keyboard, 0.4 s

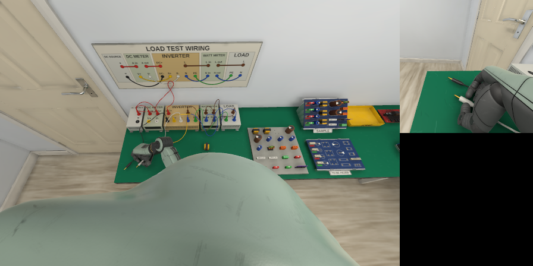R -340 884 282, -23 91 -34, -86 -4 50, 5, tips 23 39 128, 24 74 130, 8 53 90, -13 48 80. Base. Head 15 61. Camera 884, 0 88 48, 100 0 0

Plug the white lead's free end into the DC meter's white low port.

> f2 x5 thumb 0 4 0 index 1 -5 0
